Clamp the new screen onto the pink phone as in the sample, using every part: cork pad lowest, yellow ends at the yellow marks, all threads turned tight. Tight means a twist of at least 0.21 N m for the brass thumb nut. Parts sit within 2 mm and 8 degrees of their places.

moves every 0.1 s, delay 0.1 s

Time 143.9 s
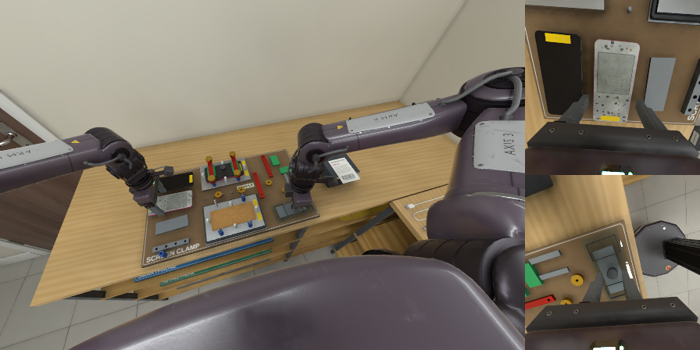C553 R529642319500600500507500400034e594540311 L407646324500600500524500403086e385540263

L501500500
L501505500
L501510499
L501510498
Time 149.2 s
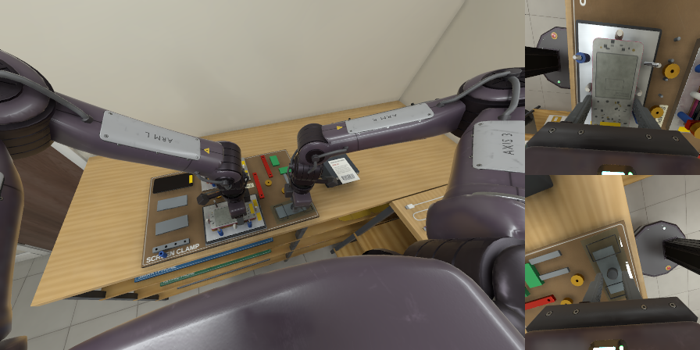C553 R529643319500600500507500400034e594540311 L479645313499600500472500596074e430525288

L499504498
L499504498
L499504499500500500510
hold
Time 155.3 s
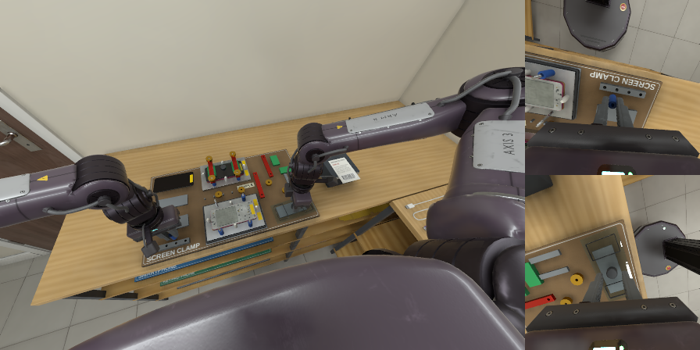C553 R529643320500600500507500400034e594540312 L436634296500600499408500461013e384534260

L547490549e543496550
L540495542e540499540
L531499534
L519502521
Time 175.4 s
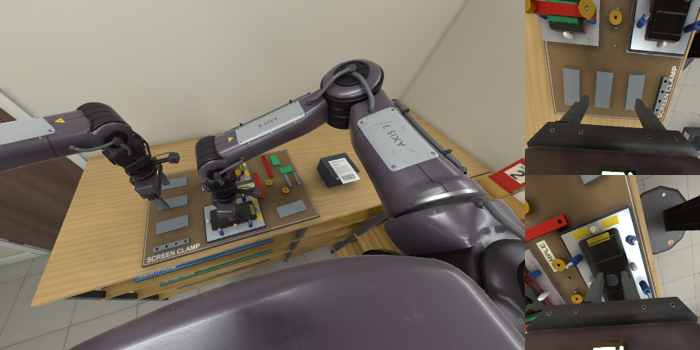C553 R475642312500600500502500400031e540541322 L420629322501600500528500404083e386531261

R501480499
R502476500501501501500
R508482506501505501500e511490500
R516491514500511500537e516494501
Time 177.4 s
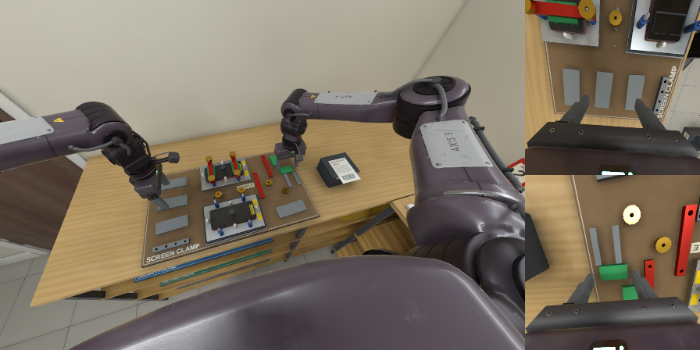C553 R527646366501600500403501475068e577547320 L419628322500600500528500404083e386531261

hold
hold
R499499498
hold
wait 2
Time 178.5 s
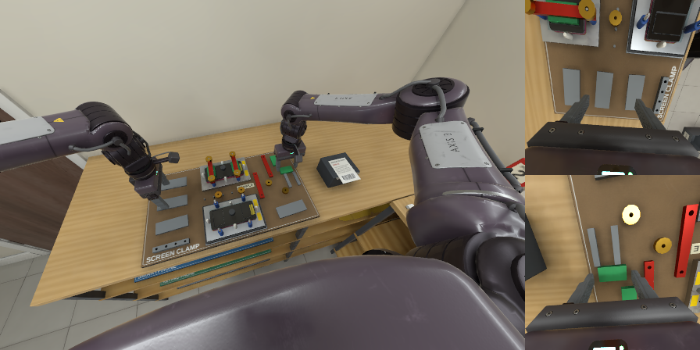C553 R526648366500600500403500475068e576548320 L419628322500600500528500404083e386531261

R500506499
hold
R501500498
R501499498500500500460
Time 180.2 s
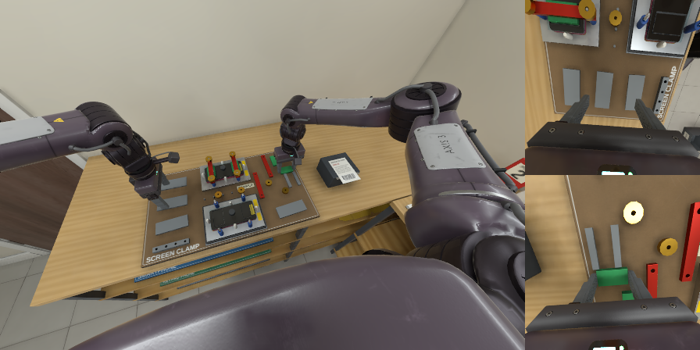C553 R526651366500600500403500475055e576549320 L419628322500600500528500404083e386531261

R500498499
R500495499
R500489499
R499482496500498500500
R493474489500492500500e501485499
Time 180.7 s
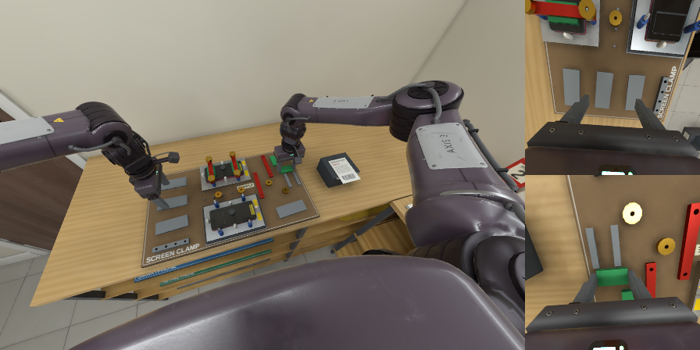C553 R526648365500600500403500474055e577547320 L419628322500600500528500404083e386531261

R485469480500483500500e499480499
R474469466500470500500
R464473454500460500500
R459481447500453499500
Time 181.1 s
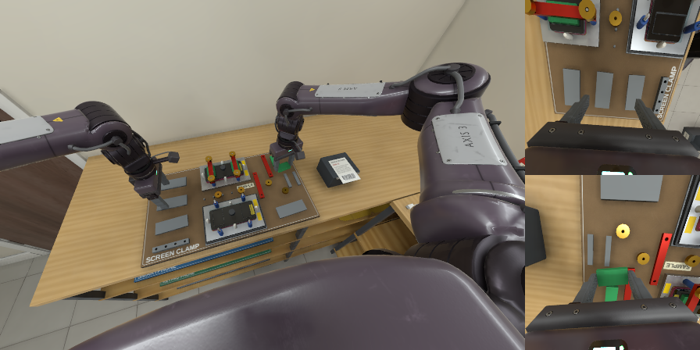C553 R515634351500600500424500436055e577539319 L419628322500600500528500404083e386531261

R456487444500450499500e473487506
R456493443499450500500e467487506
R458498444499451500500e462491505
R464502451500457500500e463496504
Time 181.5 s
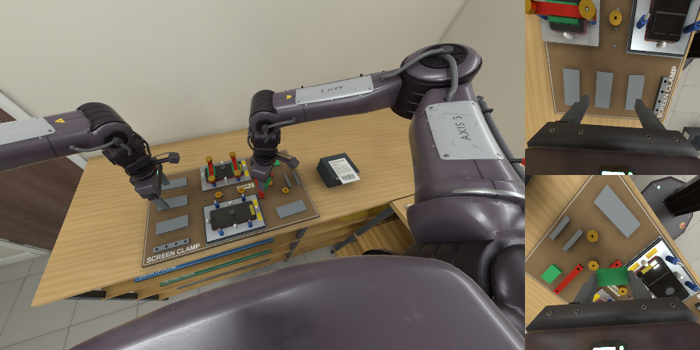C553 R496631327501600500491500400055e563534322 L419629322500600500528500404083e386531261

R471505461500466500500e468499503
R482515476499479501500e475506502
R492524488499490501500
R498521496500496501500
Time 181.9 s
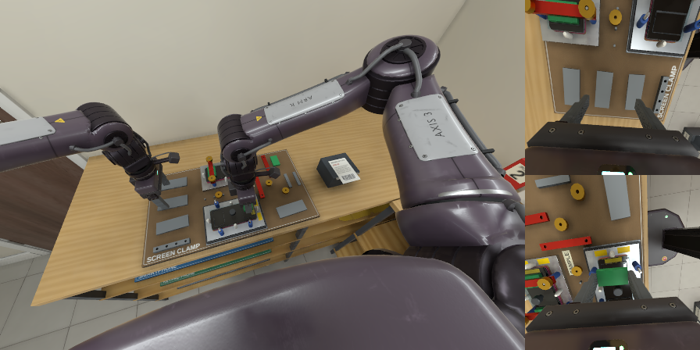C553 R487636316501600500526499403055e553536323 L420629322501600500528500404083e387531261

R501514499
R501506499
hold
hold
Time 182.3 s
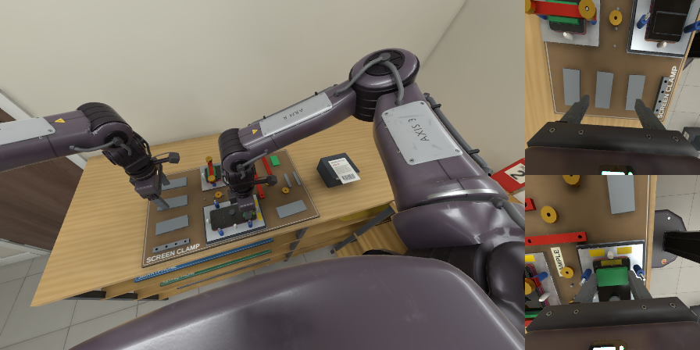C553 R486641315500600500528500404055e551538323 L420629322500600500528500404083e386531261

hold
hold
hold
R502500500
R502500500
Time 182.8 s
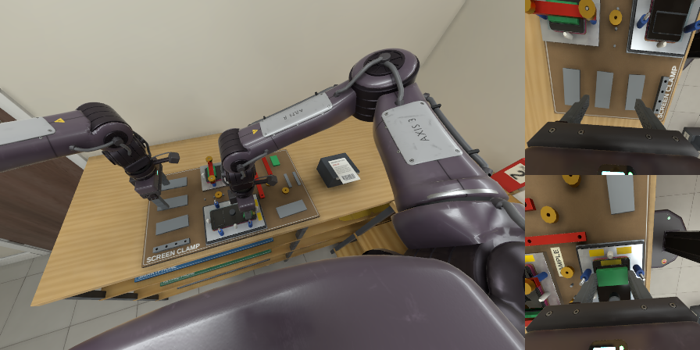C553 R486641315500600500528500404055e552538323 L420629322501600500528500404083e386531261

R502499500
hold
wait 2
R501500499
R500501499
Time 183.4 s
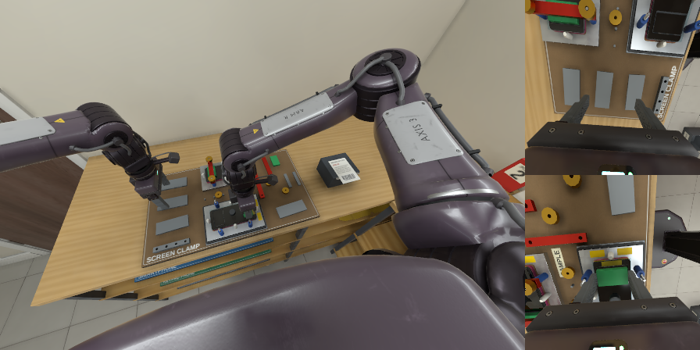C553 R487641315500600500528500404055e552538323 L420629322500600500528500404083e386531261

hold
R501502499
R501502499
R501502499
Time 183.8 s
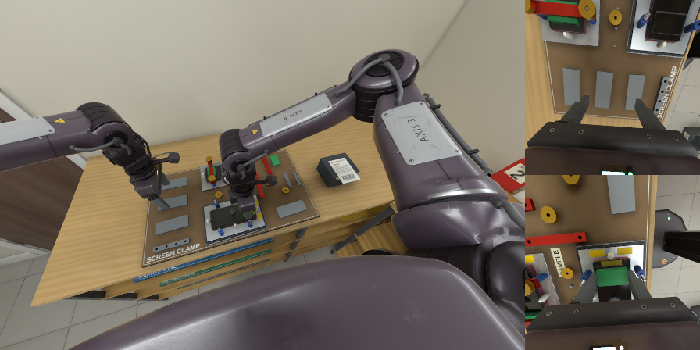C553 R486642315500600500528500404055e551539323 L420629322500600500528500404083e386531261

R501502499
hold
hold
R501500500500500501510
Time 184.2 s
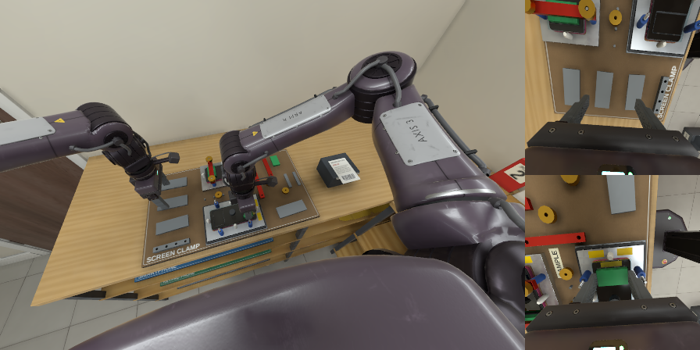C553 R486643315500600500528500404055e551539323 L420629322500600500528500404083e386531261

R501500500500500500506
R501500499500500500500
hold
R501497499
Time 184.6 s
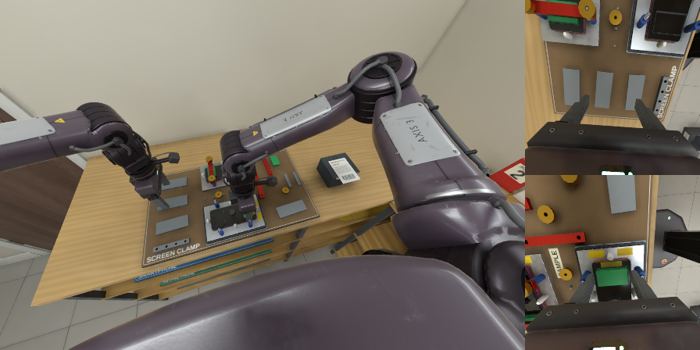C553 R486643315500600500528500404065e552539323 L420629322501600500528500404083e386531261

R501492499
R502482501
R503469504
R507466513500500500507
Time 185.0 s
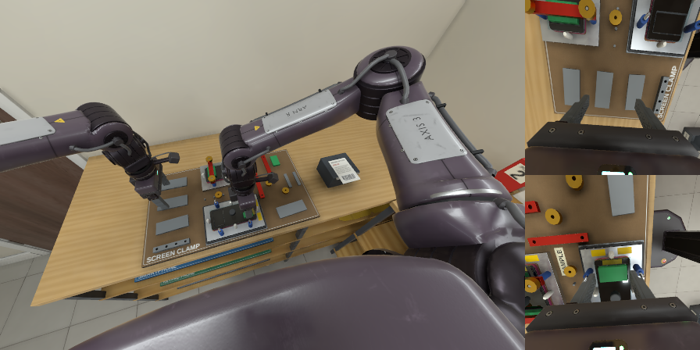C553 R487635316500600500528500404061e554535323 L420629322501600500528500404083e386531261

R514473528e516482495
R520486543
R525501555
R528514561
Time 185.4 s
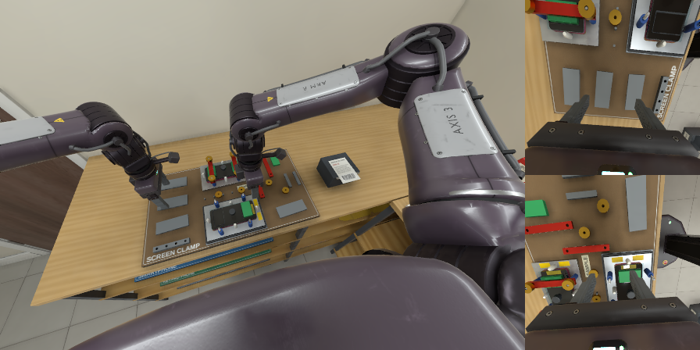C553 R495628335500600500528500404068e562530321 L419628322501600500528500404083e386531261

R530521563
R529525563e495514504
R529527562e486516505
R526525557e482520505
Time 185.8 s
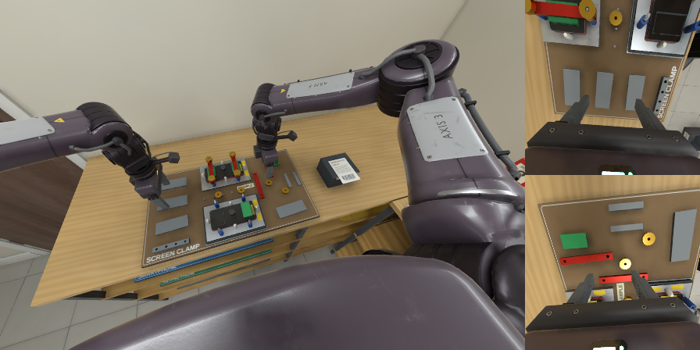C553 R507640363500600499528499404068e561537322 L419629322500600500528500404083e386531261

R521520548e481528505
R515514534
R509508517
R503502506
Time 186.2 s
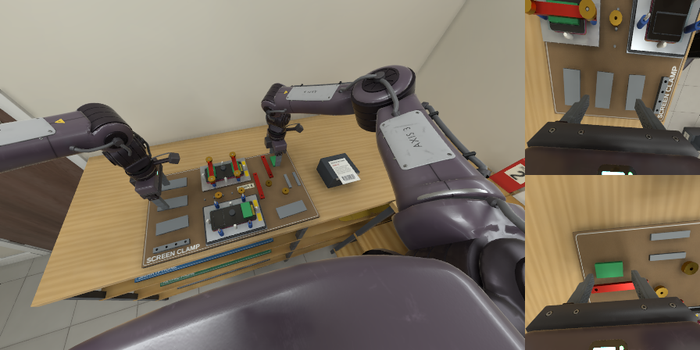C553 R515647379500600499528499404068e556545323 L420629321500600500528500404083e386531260

hold
R500500498
hold
hold
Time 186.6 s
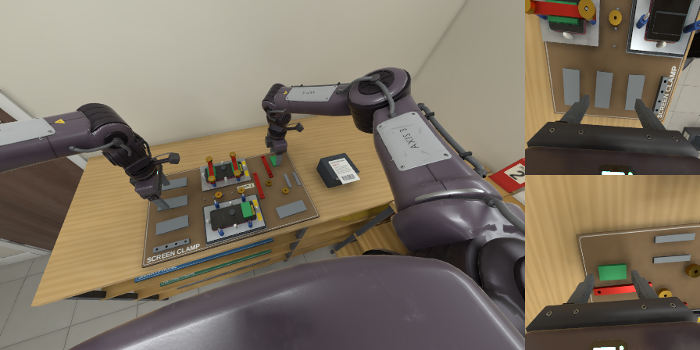C553 R515647379500600500528500404068e556545324 L420629322500600500528500404083e386531261

hold
hold
R500499497
R500499497
hold
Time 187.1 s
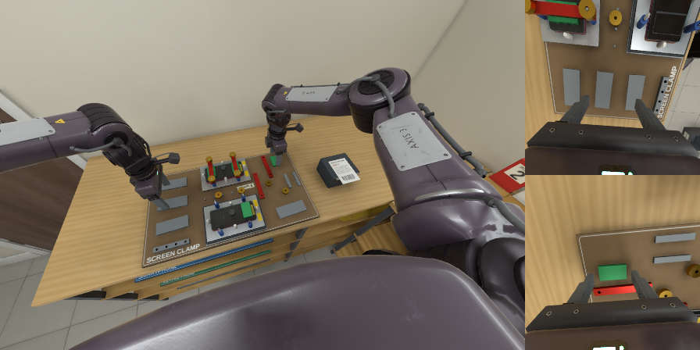C553 R514647379500600500528500404068e556545324 L420629322500600500528500404083e386531261

hold
R501501499
R501503499500501500500
R501507498
R501510498
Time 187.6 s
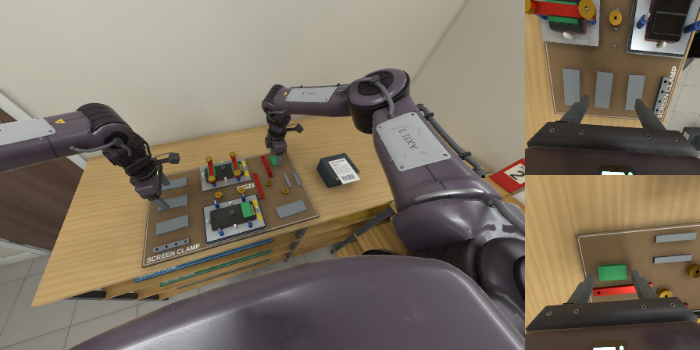C553 R514649379500600500527500404068e555547324 L420629322500600500528500404083e386531261

R501509499
R501505499
R500502498
hold
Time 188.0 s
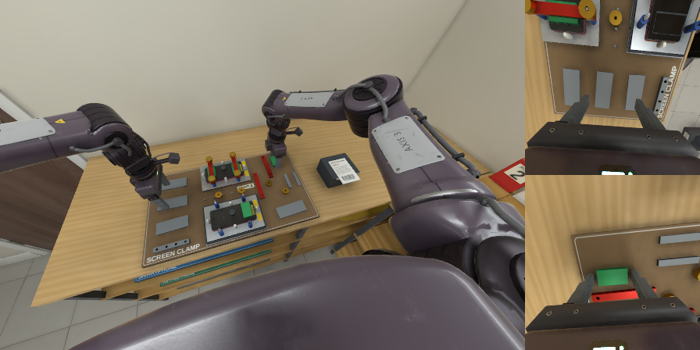C553 R515652379500600500527500404068e554549324 L420629322500600500528500404083e386531261

hold
R501499499500500500460
R501499499500500500460
R501499498500500500460
hold
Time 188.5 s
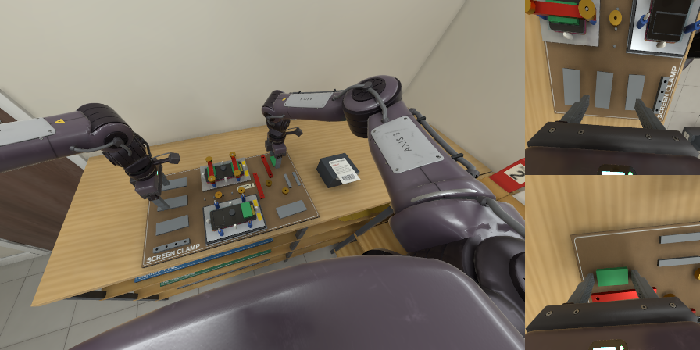C553 R514652379500600500527500404065e554549324 L420629322500600500528500404083e386531261

R501499499500500500460
R501499499500500500490
R500499498500500500490
R501499498500500500490
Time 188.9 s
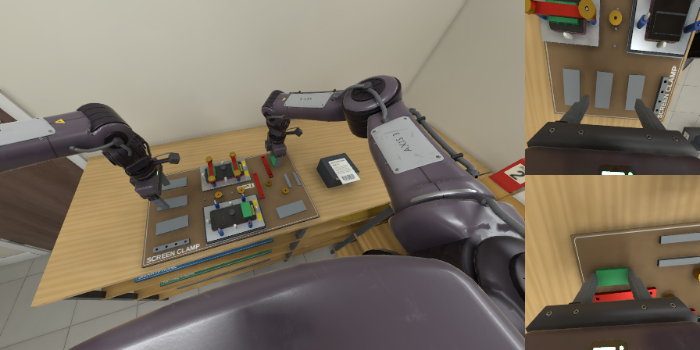C553 R514652379500600499527499404055e554549324 L420629322500600500528500404083e386531261

hold
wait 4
R500498498
R500495498
R499488496
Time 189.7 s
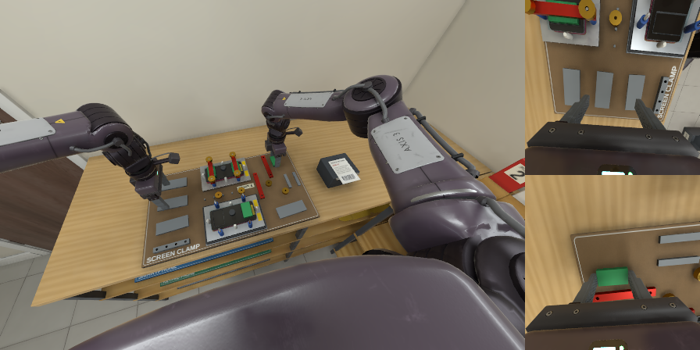C553 R514651379500600499527499404055e554548324 L420629321500600500528500404083e386531261

R495482490
R486475478
R477470465
R467470453e500482498
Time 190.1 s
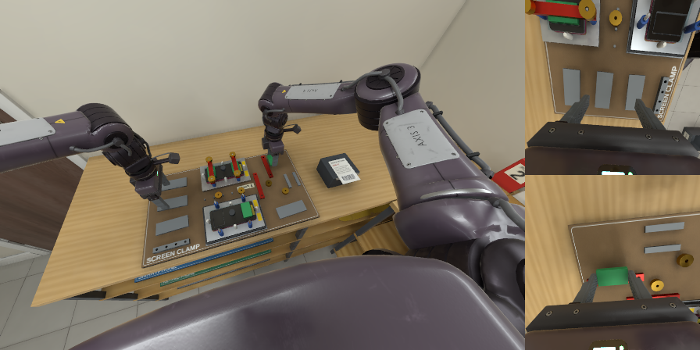C553 R508641370500600500527500404055e559541323 L420629321500600500528500404083e386531261

R461473445e493484498
R458479442e487490499
R458487441e481496500
R459494441e474499500
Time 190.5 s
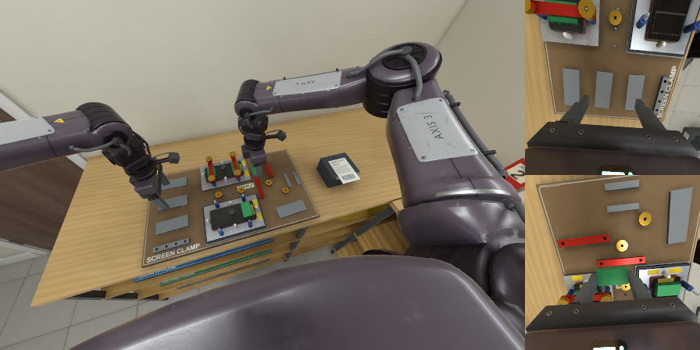C553 R490631346500600500527500404055e555535323 L420629322500600500528500404083e386531261

R458498441e466497498
R459499442500499500500e462495496
R460499444e459499494
R465502451e464504494
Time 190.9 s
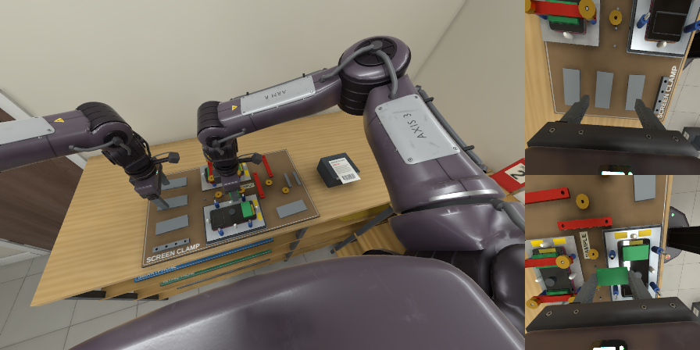C553 R471631320501600500528500404055e540534321 L420629322500600500528500404083e386531261

R473506460499500500500
R484515475
R493523488
R499521496
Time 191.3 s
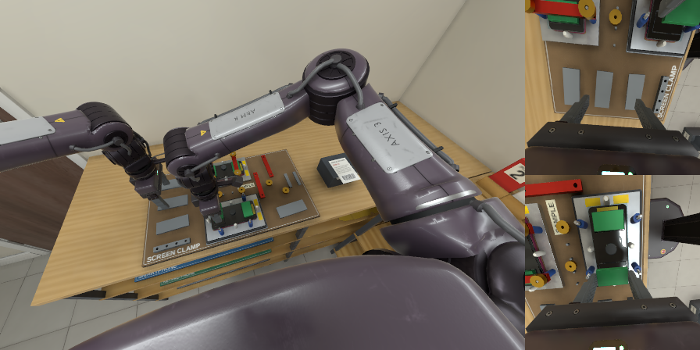C553 R462638308501600499528499404055e529539319 L420629322501600500528500404083e387531261

R502514499
R501506499
hold
R501499499
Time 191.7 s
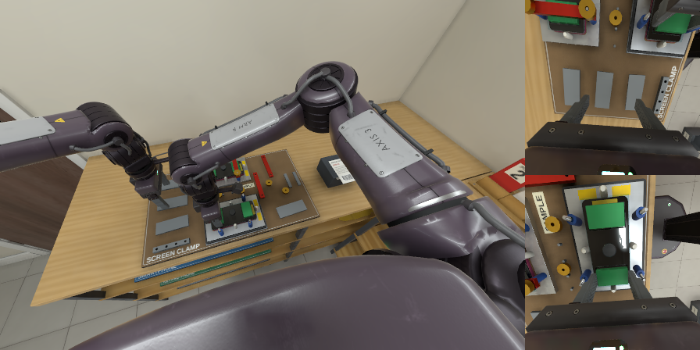C553 R462641308501600499528499404055e528541319 L420629322500600500528500404083e386531261

hold
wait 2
R502499500
R502499501
hold
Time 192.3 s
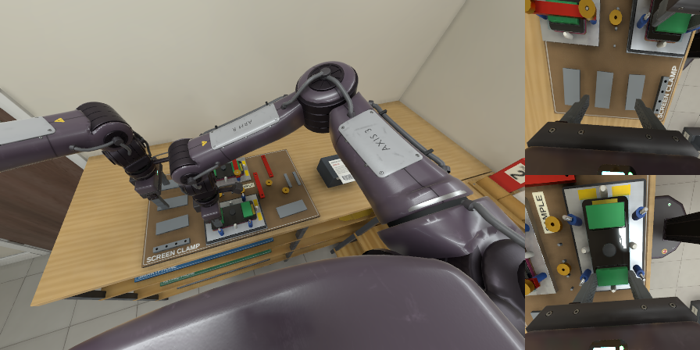C553 R463641308501600499528499404055e529541319 L420629322501600500528500404083e387531261

hold
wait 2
R501500499500500501500
R501501498
R502502498
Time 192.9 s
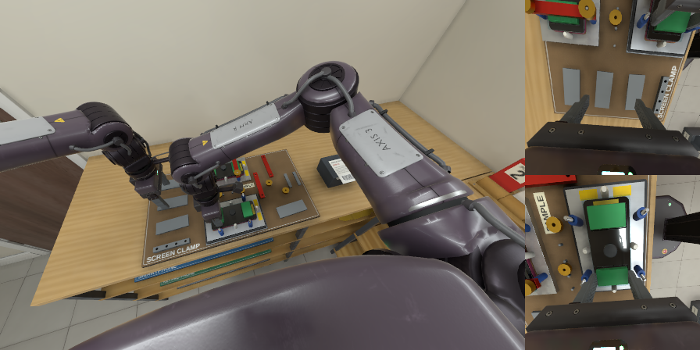C553 R463641308500600499528499404055e529541320 L420629322501600500528500404083e387531261

R502502499
R501502500
R501502500
hold
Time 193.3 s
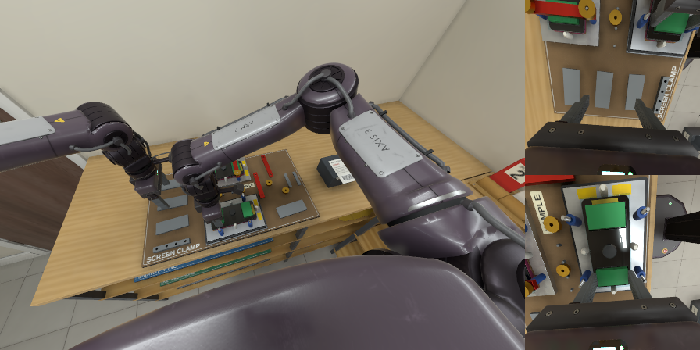C553 R463642308500600499528499404055e529542320 L420629322501600500528500404083e387531261

hold
hold
R502499499500500500510
R502499499500500500506
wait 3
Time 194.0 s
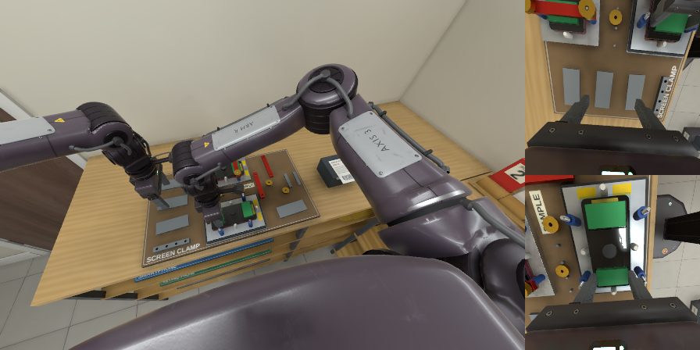C553 R463643308500600499528499404061e529542320 L420629322501600500528500404083e387531261

hold
R501497499
R501493499
R502486500500499500500
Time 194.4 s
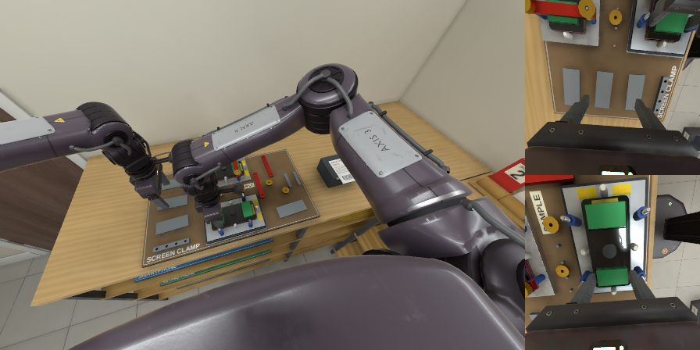C553 R463642308500600499528499404061e529541320 L420629322501600500528500404083e387531261

R503477501500498500500
R507475506500492500500e509481500
R514483514500483500500e514481501
R522491523500472500466
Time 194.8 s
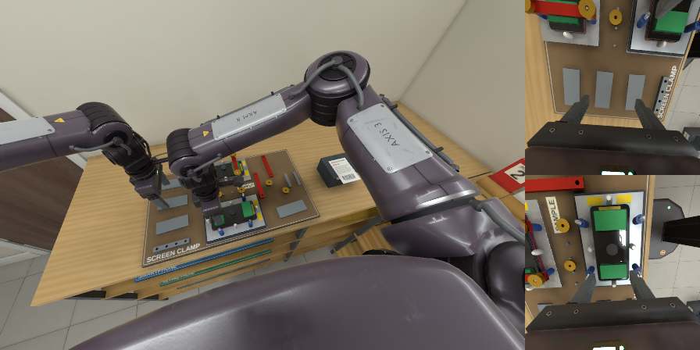C553 R466633312500600499541499409061e534534320 L420629322501600500528500404083e387531261

R530497533500462500500
R535499538500455501500
R538500540500452501500e526483499
R538506540501452501500
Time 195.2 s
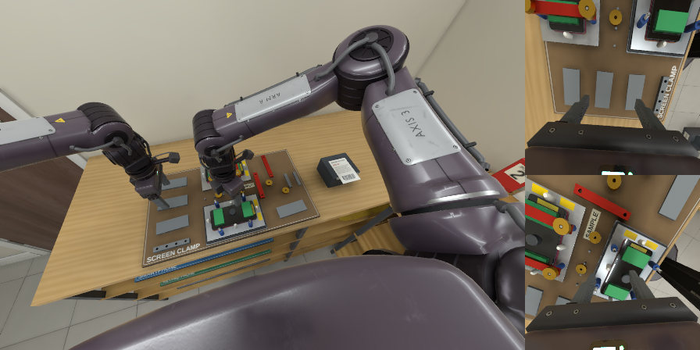C553 R478632326500600499583500444048e546527320 L420629322501600500528500404083e386531261

R536514539501452500500
R533522535501457500500e511507503
R526528529501465500500e511522507
R519526520500476500500e509526507
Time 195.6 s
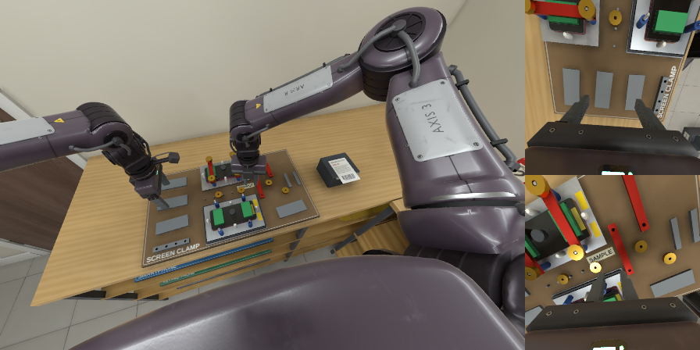C553 R493640343500600500600500509027e553530322 L420629322501600500528500404083e386531261

R511516510500487500500e505518504
R505506503501494500500e501510502
R502501499
hold
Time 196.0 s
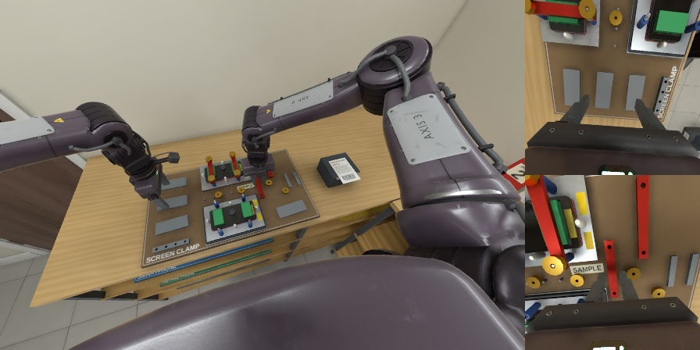C553 R497646347500600500596500527027e555535322 L420629321500600500528500404083e386531261

hold
hold
hold
hold
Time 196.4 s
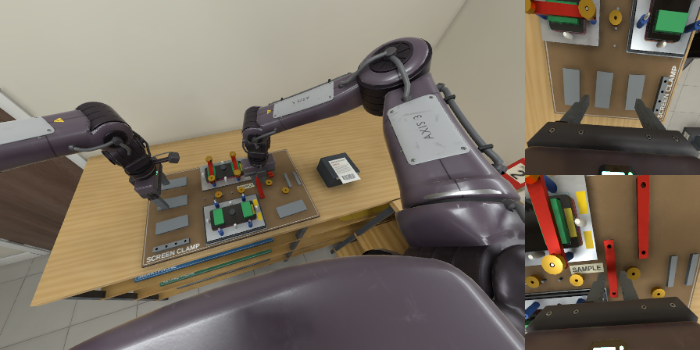C553 R497646347500600500596500527027e555535322 L420629322500600500528500404083e386531261

R500499499
R499499499
hold
R501500499
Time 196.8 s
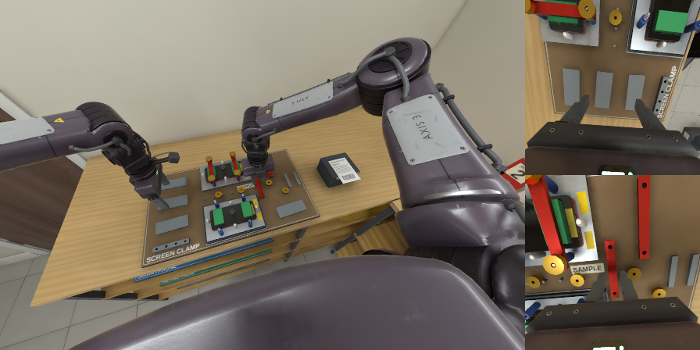C553 R496646347500600500596500527027e554535322 L420629322500600500528500404083e386531261

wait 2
R501498499
Re501505501
R501501499
R502506499e500511502
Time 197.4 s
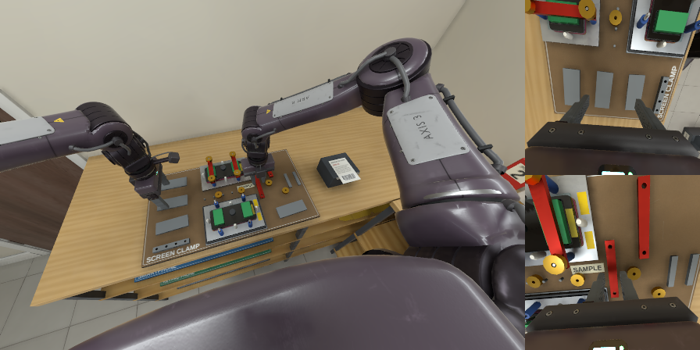C553 R496646347500600500596500527027e555536323 L420629322500600500528500404083e386531261

R501510499e499512502
R501513499
R501511499
R500506499
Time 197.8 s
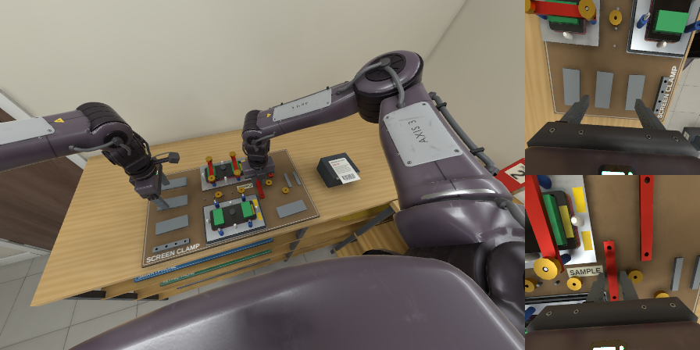C553 R496651347500600500596500527027e555540323 L420629322500600500528500404083e386531261

hold
R501500499
R501500499500500500473
hold
hold
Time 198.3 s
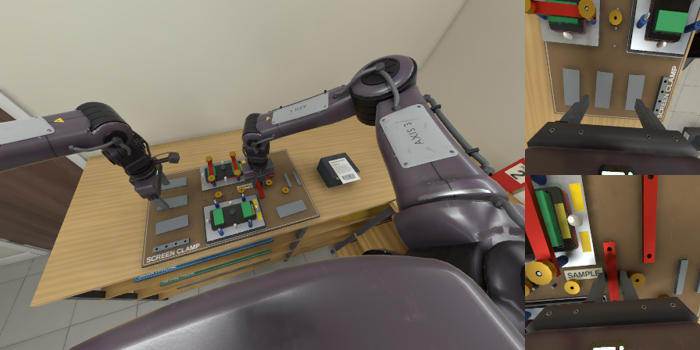C553 R496652347500600500596500527027e554541323 L420629322500600500528500404083e386531261

hold
hold
hold
hold
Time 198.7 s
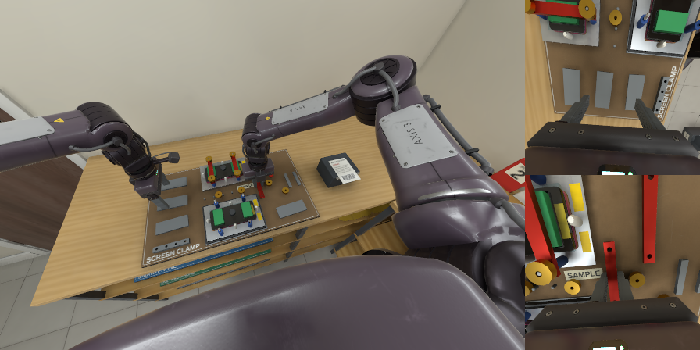C553 R496652347500600500596500527017e554541323 L420629322500600500528500404083e386531261

hold
R501495499
R501488498
R499475497
R495464493
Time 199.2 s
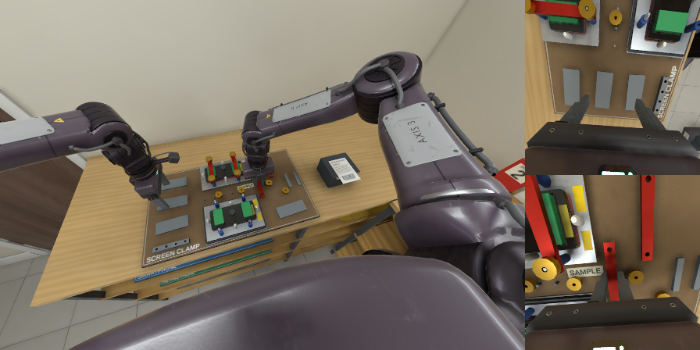C553 R496647346500600500596500527017e556537323 L420629322500600500528500404083e386531261

R487461483
R477465472
R467477460
R460489453e467497498
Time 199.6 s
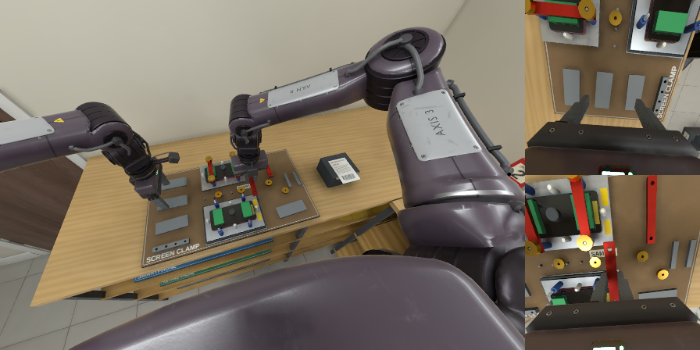C553 R486632335500600500596500527017e552531322 L419628322500600500528500404083e386531261

R456496450499499500500e460501497
R457500450e458505495
R464504457
R472506466
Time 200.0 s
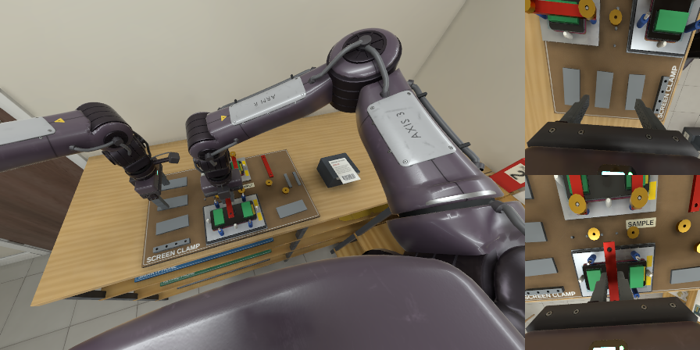C553 R468632314501600500596500528017e535532320 L420629322501600500528500404083e387531261

R484506479
R494505490
R499502497
hold
